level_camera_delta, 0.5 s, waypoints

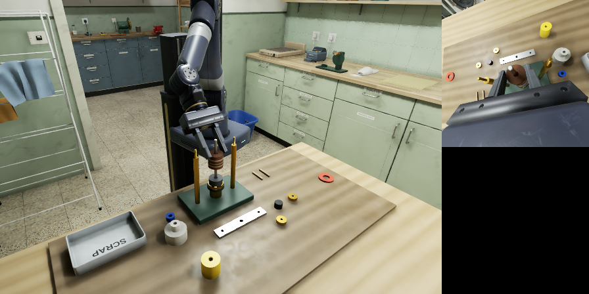R -11 362 630, 41 71 -57, -82 0 -58, 41. Base. Camera 1360, 0 48 88, 100 -1 0

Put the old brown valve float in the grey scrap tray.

R497399497500500500494 B500500500
